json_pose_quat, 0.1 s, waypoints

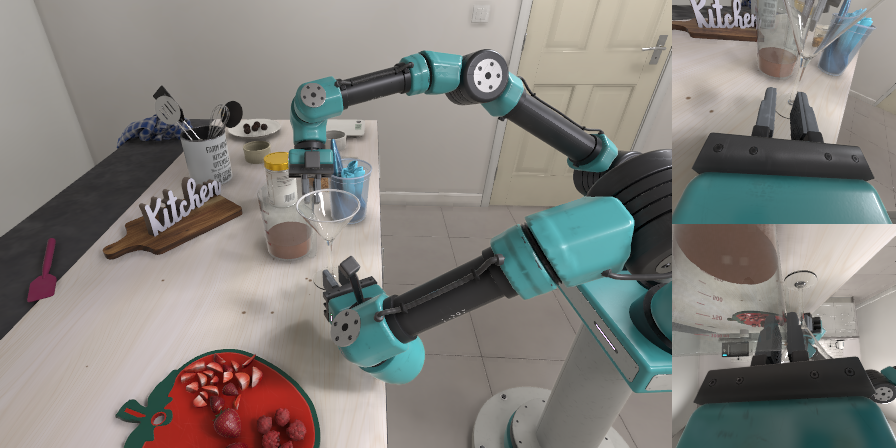R 787 -60 132, 0 61 -79, -99 -11 -8, 11. L 741 146 77, 40 -92 -3, -92 -40 -1, 21. Camera 749 722 572, -2 -84 -54, -100 3 -2
{"right": {"position": [0.787, -0.060, 0.132], "rotation": [0.242, -0.715, 0.621, 0.212], "gripper": 0.011}, "left": {"position": [0.741, 0.146, 0.077], "rotation": [0.380, 0.599, -0.394, 0.585], "gripper": 0.021}}

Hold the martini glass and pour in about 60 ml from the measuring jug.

{"right": {"rotation": [0.242, -0.714, 0.622, 0.210], "gripper": 0.009}, "left": {"position": [0.737, 0.122, 0.073], "rotation": [0.375, 0.600, -0.393, 0.588], "gripper": 0.050}}
